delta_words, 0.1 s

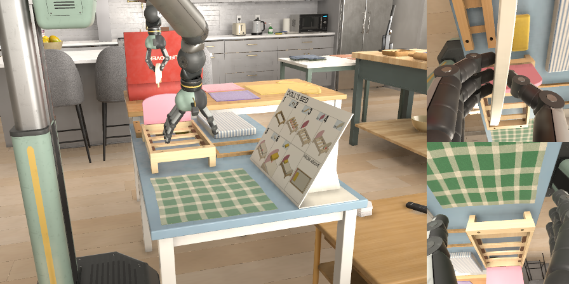R -77 338 1154, -6 97 25, -97 0 -24, 126, tips 0 -75 145, 23 74 147, 0 74 147, -23 74 147. L -258 226 1829, 2 100 1, 100 -2 8, 8, tips 0 15 144, 23 -10 146, 0 -11 146, -23 -11 146. Base. Camera 534, -1 31 95, 100 3 0

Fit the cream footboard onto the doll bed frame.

R right 0i500500500m500500500r500500500 L right 18 up 3 near 50 cw 8 close 8t500476488i500516493m500515494r500512494 B500500500
